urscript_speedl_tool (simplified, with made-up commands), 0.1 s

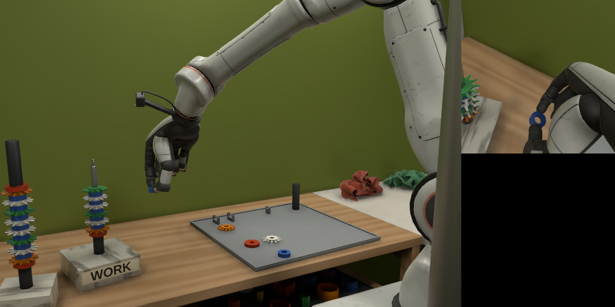R -178 284 1027, -16 98 -12, -41 4 91, 12, tips 24 41 154, 25 86 157, 9 62 94, -14 59 84, -30 58 76. Base. Camera 448, 0 19 98, 100 1 0

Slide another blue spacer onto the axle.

speedl(in_tool([0.173, -0.013, -0.124, 0.11, 0.00, -0.41]), a=5)
rq_move(255)
set_thumb([0.000, 0.000, 0.000])
set_index([0.000, 0.000, 0.000])
set_middle([0.000, 0.000, 0.000])
set_ring([0.000, 0.000, 0.000])
set_little([0.000, 0.000, 0.000])
set_base([0.000, 0.000, 0.00])
